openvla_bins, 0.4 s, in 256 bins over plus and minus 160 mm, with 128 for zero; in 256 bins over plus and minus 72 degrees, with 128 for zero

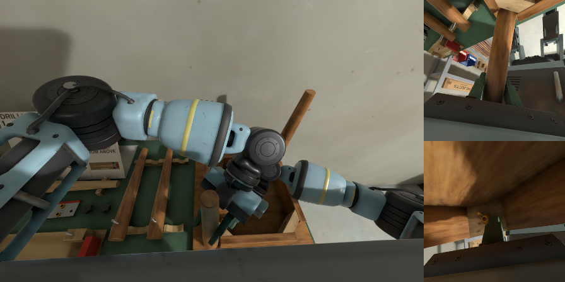R 65 265 482, -55 83 3, 74 51 -45, 0. L -12 186 316, -51 85 12, 74 51 -45, 37. Base. Camera 613, 0 -66 -75

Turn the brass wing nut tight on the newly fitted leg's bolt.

108 109 134 128 128 128 0 128 128 128 128 128 128 62 128 128 128
